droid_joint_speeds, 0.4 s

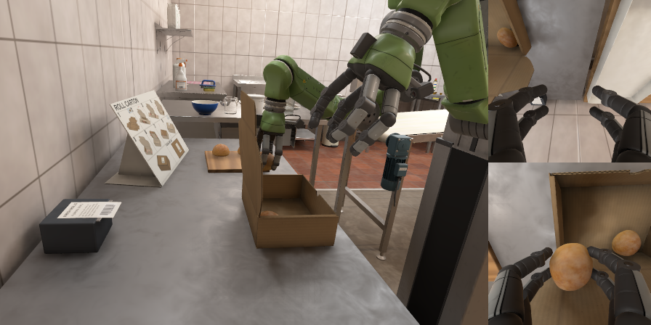R joints -14 -6 54 70 118 149 43, 509 -96 115, 9 -1 -100, 0 100 -1, 51, tips 18 -33 147, 18 34 147, -18 34 147, -18 -34 147. L joints 23 -28 94 70 65 -139 -53, 505 326 301, 49 0 -87, 0 100 0, 66, tips 19 41 143, 18 -41 143, -18 -41 143, -18 41 143. Torso joints 743. Base. Camera 702 750 404, -14 -93 -33, -99 13 5

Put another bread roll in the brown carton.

[-0.23, 0.28, -0.47, -0.04, 0.34, -0.49, 0.60, 0.61, 0.000, 0.000, 0.000, 0.000, 0.000, 0.000, 0.000, 0.000, 0.000, 0.000, 0.000, 0.000, 0.00, 0.00, 0.00, 0.00, 0.00, 0.00, 0.00, 0.48, 0.000, 0.000, 0.000, 0.000, 0.000, 0.000, 0.000, 0.000, 0.000, 0.000, 0.000, 0.000, 0.001, 0.000, 0.000, 0.000]
